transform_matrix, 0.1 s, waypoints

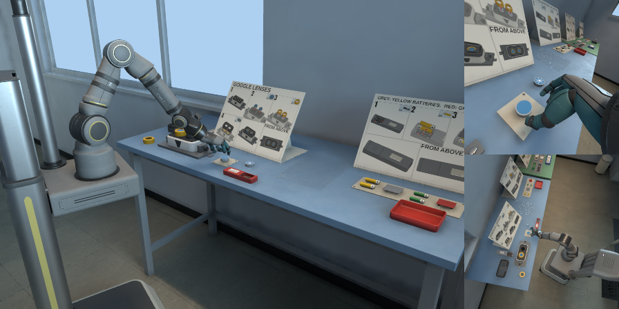R 530 -37 54, 42 27 -87, 53 -85 0, 33, tips 12 8 104, 13 70 105, 5 36 62. Base. Camera -140 -1248 586, 48 80 -37, 85 -52 -2
matrix: 0.735 0.534 0.418 0.530 0.463 -0.845 0.267 -0.037 0.497 -0.003 -0.868 0.054; gripper: 0.033; thumb: 0.012 0.008 0.104; index: 0.013 0.070 0.105; middle: 0.005 0.036 0.062
base: 0.000 0.000 0.000

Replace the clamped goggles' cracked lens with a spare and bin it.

matrix: 0.735 0.534 0.418 0.540 0.463 -0.845 0.268 -0.030 0.497 -0.003 -0.868 0.043; gripper: 0.029; thumb: 0.012 0.011 0.104; index: 0.013 0.067 0.105
base: 0.001 0.000 0.000
